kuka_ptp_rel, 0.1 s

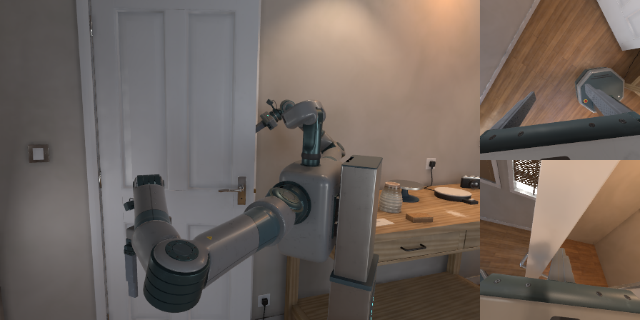R joints 139 87 -92 113 -71 77 -11, 514 -446 1279, 72 38 -59, 60 -76 24, 0. L joints 119 90 -103 135 101 -101 46, 355 454 979, 0 0 -100, 0 -100 0, 128. Torso joints 645. Camera -237 1104 1476, 44 -88 -18, -89 -45 2

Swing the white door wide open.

R: PTP_REL {A1 2.01, A2 -0.87, A3 -1.48, A4 1.40, A5 2.34, A6 0.15, A7 2.07}
